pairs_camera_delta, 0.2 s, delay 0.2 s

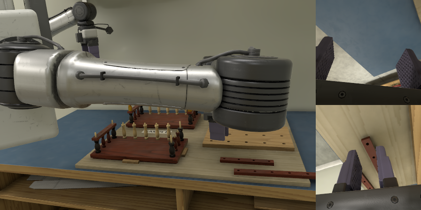R 166 76 762, 8 96 26, 48 -27 84, 25. L -277 -207 1171, 8 96 26, 46 20 -86, 94. Base. Camera 379, -8 -96 -26

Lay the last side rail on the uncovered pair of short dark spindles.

R: position x=+64 y=+23 z=-20 rotation rx=-0.8 ry=-10.3 rz=-3.5 | L: position x=+0 y=+0 z=+0 | base forward=+0 left=+0 turn_left=+0.0
